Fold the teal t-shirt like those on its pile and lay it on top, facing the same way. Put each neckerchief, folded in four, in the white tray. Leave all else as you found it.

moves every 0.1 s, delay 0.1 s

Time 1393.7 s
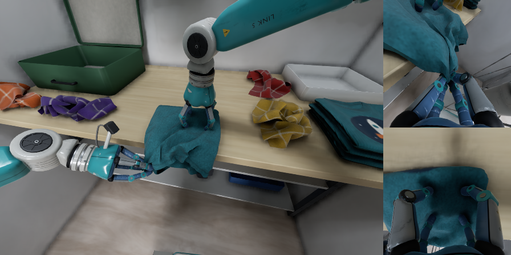C542 R505566334497599510558510419072t500457623i542500623m500543623r458500623e561482290 L472579300588547509547419465001t500510625i506500628m500495627r493500626e386533237 E505542

hold
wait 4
Rm500500499 L500497498502501500500
L499494496505502501500
L497492494508503501500
L497490493511503501500
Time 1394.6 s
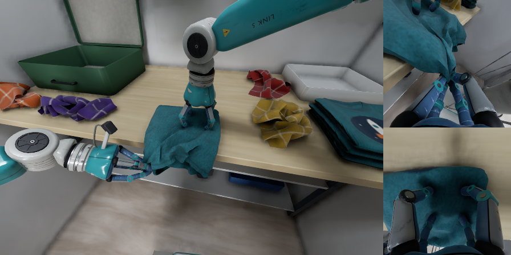C542 R505566334497599510558510419072t500457623i542500623m500542623r458500623e561482290 L472577299588547510547421460001t500510625i506500628m500495627r493500626e385533236 E505542

L497488493513504502500r540500459
L497487493514505502500
L498487495514505502500
Rm500501501 L498487497514504502500
L499485500512503502500
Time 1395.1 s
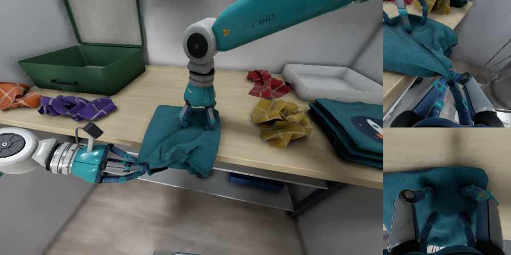C542 R505566334497599510558510419072t500457623i542500623m500543623r458500623e561482290 L470571296587547515545436438001t500510625i506500628m500495627r493500626e381531232 E505542

L499484501511501502500
L499484502511501503500
L500485503511501503500
L501486504510501502500i452500456
L501488505509501502500
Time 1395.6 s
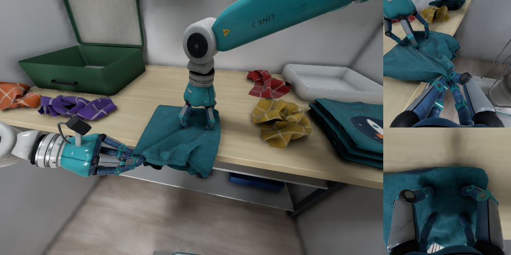C542 R505566334497599510558510419072t500457623i542500623m500543623r458500623e561482290 L470563297585547523546452425001t500510625i505500628m500495627r493500625e378528231 E505542

L501489507508500502500
L502489509508500502500
Rm500500499 L502492510507501502500
L502493510506501502500
L502495509505500502500
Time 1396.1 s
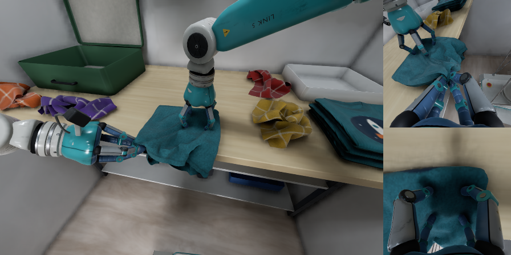C542 R505566334497599510558510419072t500457623i542500623m500543623r458500623e561482290 L471559302584547528547466418001t500510625i505500628m500495627r493500625e378528233 E505542

Rm500500501 L502496506503500501500
Rm500500501 L501498503
hold
hold
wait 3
L500500500
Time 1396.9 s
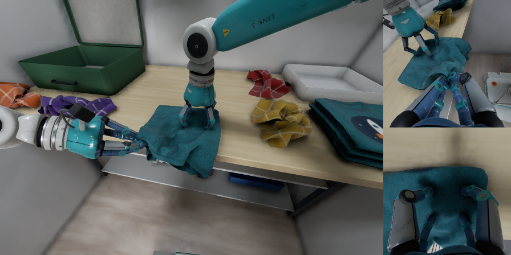C542 R505566334497599510558510419072t500457623i542500623m500543623r458500623e561482290 L471558305583547530547469417001t500510625i505500628m500495627r492500625e378528235 E505542

L501503500
L501505501
L501507501
L501508501
L501507502
